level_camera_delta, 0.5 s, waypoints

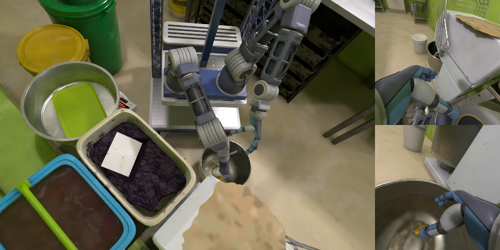R 393 1306 319, 40 92 3, -13 9 -99, 67, tips 12 -1 105, 20 79 106, 5 79 106, -8 34 55. L 308 829 317, -70 58 -41, -66 -32 68, 81, tips 13 10 103, 18 -89 104, 3 -89 105, -11 -90 102. Camera 1520, 11 90 42, 99 -12 0

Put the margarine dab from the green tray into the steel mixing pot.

R498407510506503492514t500492499i500508499m500508499r500500500 L500500500500500500500
